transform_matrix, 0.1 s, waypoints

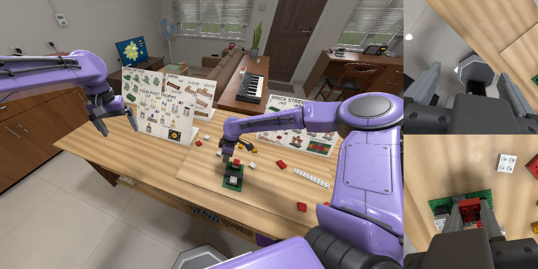R 489 -243 109, 1 0 -100, 84 -54 1, 31. L 560 178 335, 0 0 -100, 0 -100 0, 94. Base. Camera 129 -20 671, 69 -18 -70, -25 -97 0
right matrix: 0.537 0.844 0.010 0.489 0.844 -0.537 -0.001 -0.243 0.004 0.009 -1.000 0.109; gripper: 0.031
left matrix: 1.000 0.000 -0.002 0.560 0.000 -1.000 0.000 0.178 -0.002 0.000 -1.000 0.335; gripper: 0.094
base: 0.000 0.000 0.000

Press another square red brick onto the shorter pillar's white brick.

right matrix: 0.528 0.849 0.000 0.413 0.849 -0.528 0.001 -0.248 0.001 -0.001 -1.000 0.108; gripper: 0.021
left matrix: 1.000 0.000 0.000 0.560 0.000 -1.000 0.000 0.178 0.000 0.000 -1.000 0.335
base: 0.000 0.000 -0.001
